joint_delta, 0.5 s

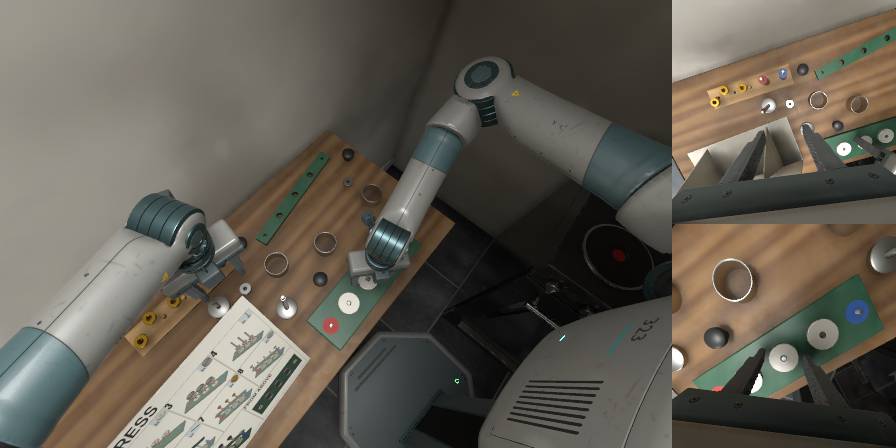R joints 74 20 -115 118 -119 72 -39, 406 -48 32, 0 0 -100, -57 -82 0, 68. L joints 98 42 -109 108 -89 75 -119, 579 223 229, 0 -1 -100, -7 -100 1, 68. Torso joints 901. Base. Camera 333 211 876, 26 -33 -91, -70 -72 6

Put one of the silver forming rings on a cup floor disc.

R527504517509535509489503 B500500500
